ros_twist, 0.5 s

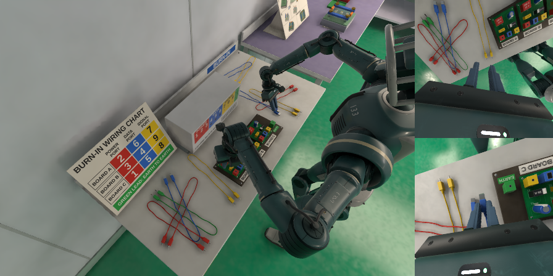R 424 -175 77, -48 2 -88, 4 100 0, 13. L 382 374 290, 7 -5 -100, -64 -77 -1, 22. Base. Camera 202 755 1055, 33 -46 -82, -80 -60 1

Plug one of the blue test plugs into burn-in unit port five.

right_twist: {linear: {x: 0.031, y: 0.085, z: 0.209}, angular: {x: 0.03, y: -0.15, z: 1.00}}
right_gripper: {position: 0.000}
left_twist: {linear: {x: 0.000, y: 0.000, z: 0.000}, angular: {x: 0.00, y: 0.00, z: 0.00}}
left_gripper: {position: 0.022}
cmd_vel: {linear: {x: 0.000, y: 0.000}, angular: {z: 0.000}}
